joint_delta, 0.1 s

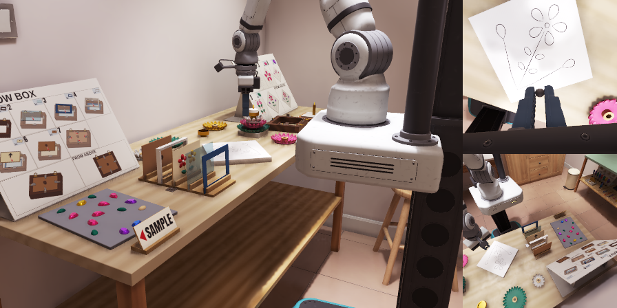R joints 28 28 127 0 25 -48, 425 -192 906, 0 0 -100, 34 -94 0, 11. Torso joints 543. Base. Camera -43 1089 1200, 36 -88 -31, -93 -37 0

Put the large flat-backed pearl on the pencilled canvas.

R489530477500493512499
